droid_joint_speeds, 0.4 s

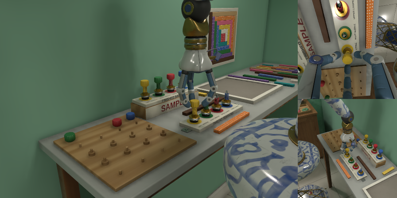R joints 22 21 25 126 -16 36 -138, 422 -4 78, 0 -1 -100, -89 46 -1, 38, tips 0 -27 146, 24 14 147, -23 14 147. Torso joints 528. Base. Camera -80 468 314, 80 -51 -32, -54 -84 -4

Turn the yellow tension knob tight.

[0.38, 0.11, 0.43, 0.01, -0.32, 0.03, -1.14, 0.88, 0.000, 0.021, -0.001, -0.023, -0.015, -0.002, 0.019, -0.011, -0.002, 0.001, 0.000, 0.000, 0.000]
